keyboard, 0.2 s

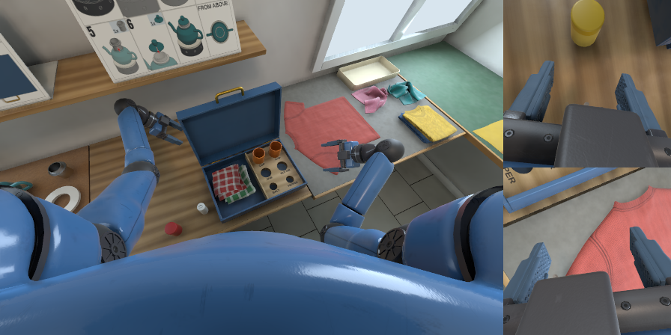R 312 654 380, -52 78 35, -8 -45 89, 93. L -334 684 517, 62 78 4, 8 -1 -100, 72. Base. Head 0 63. Camera 783, 0 89 45, 100 0 0

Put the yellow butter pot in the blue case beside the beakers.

L> d7 f1 w4 e2
